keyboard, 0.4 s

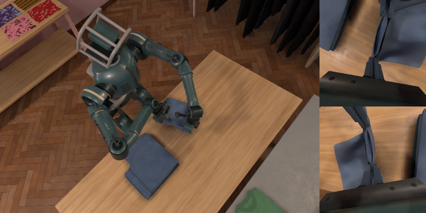R -96 1221 581, 39 92 -7, -46 13 -88, 7. L 14 1221 517, -19 98 -1, 48 10 87, 3. Base. Camera 2135, -11 87 48, 99 12 0

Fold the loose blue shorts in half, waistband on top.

R> a8 f37 s8 i2 l2 L> a8 f37 s8 i2 l2 x3
